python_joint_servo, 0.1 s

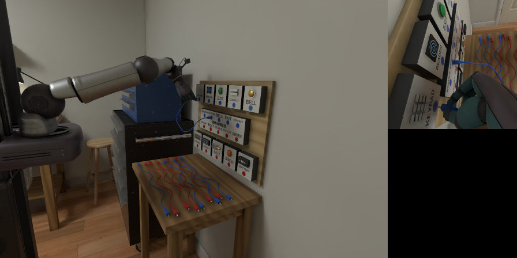R joints 5 70 89 60 71 -94 -8, 732 219 379, 72 30 -63, -7 -86 -50, 1, tips 15 35 125, 16 58 126, 7 44 65, -10 42 58, -21 41 53. Torso joints 728. Base. Camera 200 -785 456, 46 86 -23, 89 -46 4
arm.servo_j([0.089, 1.219, 1.550, 1.054, 1.246, -1.633, -0.133])
arm.gripper.move(0.001)
arm.move_thumb(0.015, 0.035, 0.125)
arm.move_index(0.016, 0.058, 0.126)
arm.move_middle(0.007, 0.044, 0.065)
arm.move_ring(-0.010, 0.042, 0.058)
arm.move_little(-0.021, 0.041, 0.053)
torso.move(0.728)
base.move(0.000, 0.000, 0.000)

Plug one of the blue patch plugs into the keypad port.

arm.servo_j([0.080, 1.225, 1.545, 1.032, 1.241, -1.623, -0.144])
arm.gripper.move(0.000)
arm.move_thumb(0.016, 0.043, 0.123)
arm.move_index(0.017, 0.049, 0.124)
arm.move_middle(0.006, 0.044, 0.064)
